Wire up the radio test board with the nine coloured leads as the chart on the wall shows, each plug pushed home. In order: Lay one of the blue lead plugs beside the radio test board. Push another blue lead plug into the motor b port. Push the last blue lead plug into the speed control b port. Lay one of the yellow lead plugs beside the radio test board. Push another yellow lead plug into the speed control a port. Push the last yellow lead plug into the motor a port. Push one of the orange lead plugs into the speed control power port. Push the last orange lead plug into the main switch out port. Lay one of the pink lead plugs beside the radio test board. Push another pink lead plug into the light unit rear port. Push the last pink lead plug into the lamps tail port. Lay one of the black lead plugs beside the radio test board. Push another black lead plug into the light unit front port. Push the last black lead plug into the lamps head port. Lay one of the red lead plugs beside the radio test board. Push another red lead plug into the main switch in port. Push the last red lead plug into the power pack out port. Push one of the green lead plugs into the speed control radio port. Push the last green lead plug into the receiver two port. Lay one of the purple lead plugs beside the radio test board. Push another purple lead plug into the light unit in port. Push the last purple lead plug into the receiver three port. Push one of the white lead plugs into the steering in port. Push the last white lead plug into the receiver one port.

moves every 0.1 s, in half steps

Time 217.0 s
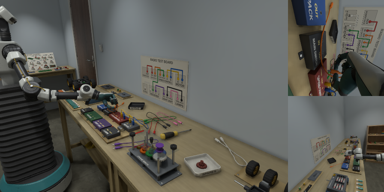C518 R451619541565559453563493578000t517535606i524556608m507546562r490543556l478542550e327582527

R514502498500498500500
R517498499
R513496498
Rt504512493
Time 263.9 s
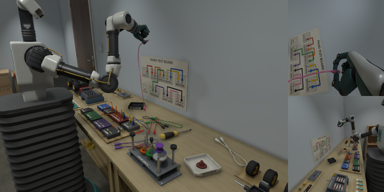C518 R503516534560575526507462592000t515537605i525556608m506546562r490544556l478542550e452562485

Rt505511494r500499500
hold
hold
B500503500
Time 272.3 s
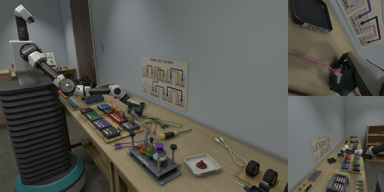C518 R483637542517593466589500545011t517529606i519566608m506543572r490540562l478539556e375583547

Rm500500503r500501503
Rm500500502r500500502l501501503
Ri499500500r500500502l501500502
hold
Rr500500501
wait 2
R498494501
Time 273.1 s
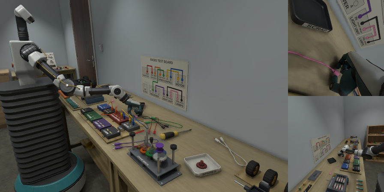C518 R483637542517593466589500545011t517529606i517565608m506543574r490540566l479539560e375583547

hold
hold
hold
R496464500t500501500i500498499
R496428500t501503499i501496498m500500499r500500499l500500499
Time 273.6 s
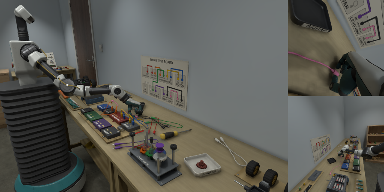C518 R483635543517593466589500545010t517529606i517565608m506543574r490540566l479539560e375583546

R497390499502500499500t500501499i500498499m499500500r499500500l500501500
R496378500t500504499i500497499m500500499r500500499l500501499
R497374499t500500501i500501501m500500501r500500501l500500501
R495384504
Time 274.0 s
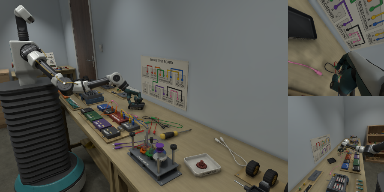C518 R483613542517593467589499545006t518532606i518562607m506543573r490540565l479539559e375578539

R488394517507500501500
R478404533512498503500
R462418556521496508500
R449430578528494509500
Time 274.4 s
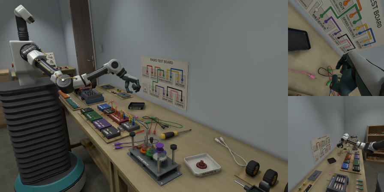C518 R480594549516595475589498546008t518531607i518563608m506543574r490540566l479539560e377573534

R437448595535492512500
R433464605536490516500
R431478611538490519500
R430488613538488519500
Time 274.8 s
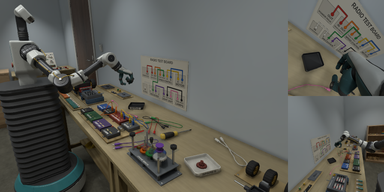C518 R467586569507600498586495550008t518531607i518563608m506543574r490540566l479539560e375572530

R433494610535488521500
R438500603533488522500
R437506605531488523500
R435514609530486526500
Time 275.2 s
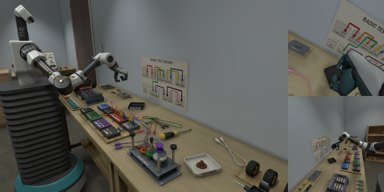C518 R454587591492597521583495556008t518531607i518563608m506543574r490540566l479539560e374576533

R434524612528486526500
R437536605527486525500
R445554593524488522500
R457570572518490518500
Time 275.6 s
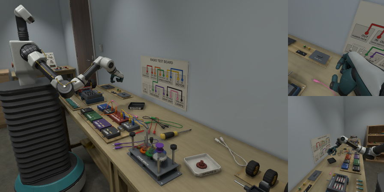C518 R441594613473589536578498563008t518531607i518563608m506543574r490540566l479539560e371585544

R472586544511494513500
R484596523505496506500
R493600508
R496594502
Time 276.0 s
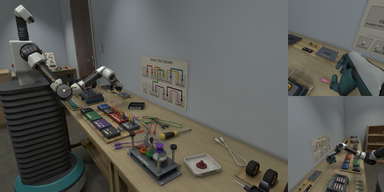C518 R437613619466585539575500566008t518531607i518563608m506543574r490540566l479539560e365593550

R497576499
R497556499
R497530499
R498510501
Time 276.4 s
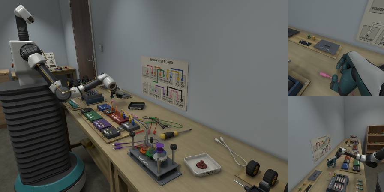C518 R437626619466585539575500566008t518531607i518563608m506543574r490540566l479539560e362596552

hold
hold
hold
R484512517497502499500
